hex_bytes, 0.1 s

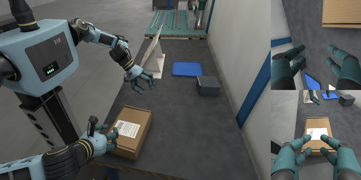R -123 457 336, 30 56 77, 93 0 -36, 20, tips 19 -18 131, 19 18 131, -19 18 131, -19 -18 131. L 30 471 614, 57 79 -22, -74 61 28, 52, tips 19 34 131, 19 -33 131, -19 -33 131, -19 34 131. Base. Camera 1435, -4 62 79, 100 6 0

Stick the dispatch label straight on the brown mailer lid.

done
